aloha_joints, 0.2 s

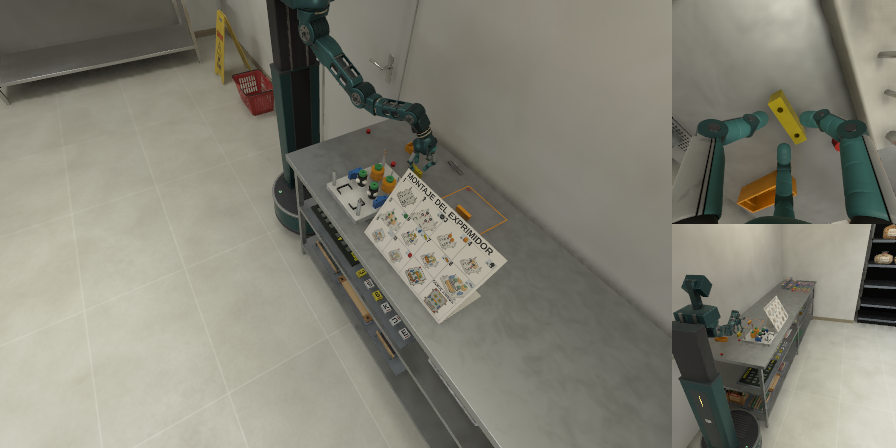R joints -13 54 51 11 -66 164, 686 162 51, 0 1 -100, -88 -47 0, 44, tips 0 -30 153, 26 15 153, -27 15 153. Torso joints 644. Base. Camera 1376 -753 1005, -50 36 -79, 54 84 3
[-0.229, 0.947, 0.888, 0.187, -1.161, 2.870, 0.30, 0.000, -0.030, 0.153, 0.026, 0.015, 0.153, -0.027, 0.015, 0.153, 0.644, 0.000, 0.000, 0.000]

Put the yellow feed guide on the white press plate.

[-0.228, 0.937, 0.855, 0.191, -1.118, 2.859, 0.22, 0.000, -0.024, 0.151, 0.019, 0.011, 0.150, -0.020, 0.011, 0.150, 0.644, 0.000, 0.000, 0.000]
